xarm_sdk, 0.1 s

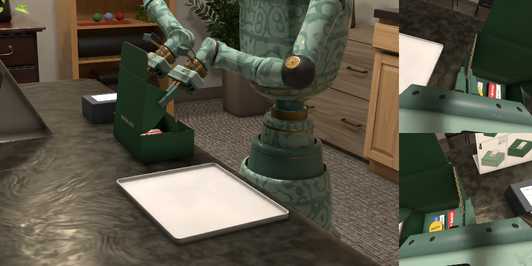R 519 -135 842, 78 -3 -63, -4 -100 0, 2. L 527 91 845, 78 2 -62, 3 -100 1, 2. Base. Camera 1227 1575 1294, -46 -83 -31, -88 48 3
right.set_servo_cartesian([518.8, -135.2, 842.4, 179.9, -51.1, -2.2])
right.set_gripper_position(18)
left.set_servo_cartesian([527.2, 91.0, 844.6, 179.3, -51.5, 2.6])
left.set_gripper_position(17)
base.move(0.0, 0.0, 0.0)

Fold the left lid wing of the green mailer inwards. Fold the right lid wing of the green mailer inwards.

right.set_servo_cartesian([507.0, -131.4, 832.6, 182.2, -59.6, -6.1])
right.set_gripper_position(0)
left.set_servo_cartesian([514.6, 89.3, 830.4, 178.5, -59.9, 5.8])
left.set_gripper_position(3)
base.move(0.2, 0.0, 0.0)
